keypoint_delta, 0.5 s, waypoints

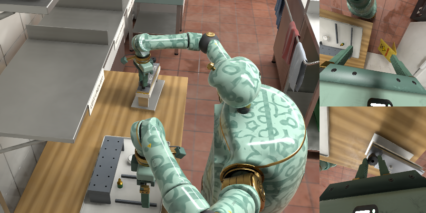R -60 1053 1375, 1 100 0, -46 0 89, 29. L -18 869 646, 0 100 -1, -11 -1 -99, 110. Base. Camera 1221, 1 66 75, 100 -2 0

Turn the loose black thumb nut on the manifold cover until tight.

R500500500476501506523501491 L500500499 B500500500
